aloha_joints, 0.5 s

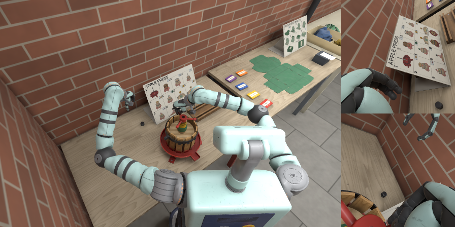R joints 103 20 -69 73 106 -69 31, 513 162 272, -1 0 -100, 43 90 0, 0, tips 18 37 68, 14 41 105, 5 37 63. L joints 46 69 6 93 113 -116 39, 526 423 332, 0 0 -100, -96 29 0, 53, tips 13 -6 105, 18 -72 105, 3 -72 105. Torso joints 221. Base. Camera -179 249 1092, 64 -4 -76, -3 -100 3
[0.810, 1.200, 0.101, 1.623, 1.968, -2.031, 0.672, 0.66, 0.013, -0.006, 0.105, 0.018, -0.072, 0.105, 0.003, -0.072, 0.105, 1.801, 0.354, -1.211, 1.279, 1.844, -1.205, 0.539, 0.00, 0.018, 0.037, 0.068, 0.014, 0.041, 0.105, 0.005, 0.037, 0.063, 0.221, 0.000, 0.000, 0.000]

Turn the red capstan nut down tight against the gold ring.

[0.807, 1.201, 0.104, 1.622, 1.969, -2.031, 0.671, 0.66, 0.013, -0.006, 0.105, 0.018, -0.072, 0.105, 0.003, -0.072, 0.105, 1.728, 0.612, -1.205, 1.632, 1.809, -1.204, 0.642, 0.00, 0.018, 0.038, 0.068, 0.014, 0.041, 0.105, 0.005, 0.037, 0.063, 0.221, 0.000, 0.000, 0.000]
